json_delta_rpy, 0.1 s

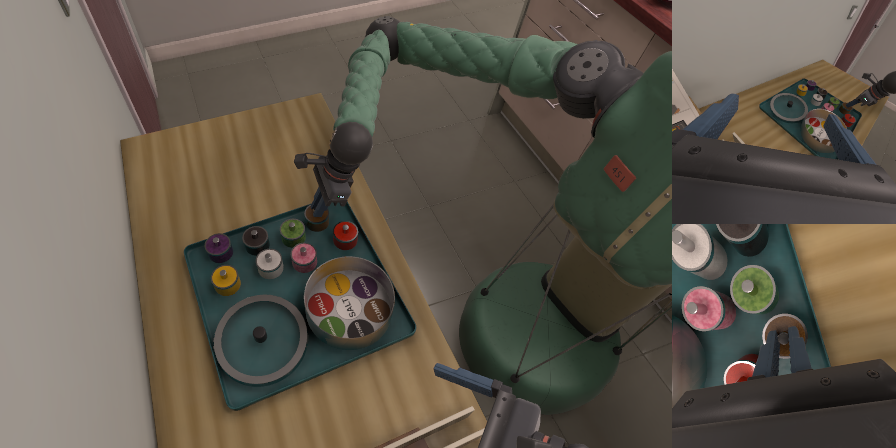R 686 -365 60, 38 -7 -92, -19 -98 0, 14. L 791 175 341, 52 -79 -33, -84 -54 -3, 110. Camera 950 249 950, -26 -51 -82, -89 46 -1

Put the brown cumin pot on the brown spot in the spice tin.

{"right": {"position": {"x": 0.1, "y": -0.1, "z": 4.1}, "grip": 0.06}}
